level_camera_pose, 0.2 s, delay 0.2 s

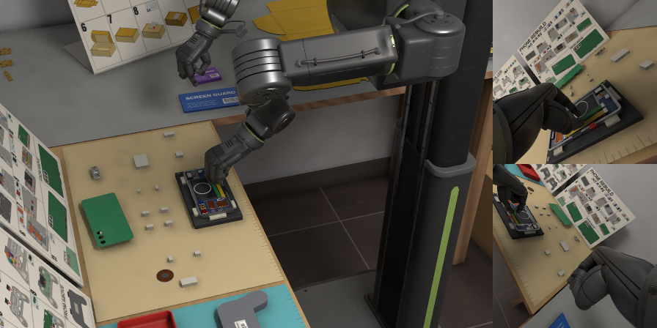R -122 957 1554, 0 100 0, -77 0 -63, 0, tips 18 37 68, 15 40 104, 6 36 63, -9 34 55, -19 33 50. L -69 1046 1297, -19 98 -4, 90 19 39, 0, tips 12 -31 104, 13 -48 106, 5 -36 58, -8 -34 52, -18 -34 47. Base. Camera 1084, 0 61 79, 100 0 0
R470739638500600500423500437000t500500500i500500500m500500500r500500500l500500500 L483761574481598496590519539000t500500500i500500500m500500500r500500500l500500500 B500500500

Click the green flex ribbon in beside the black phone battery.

Rm500499500 L482758572498600499593502536000m500500503r500500502l500501503
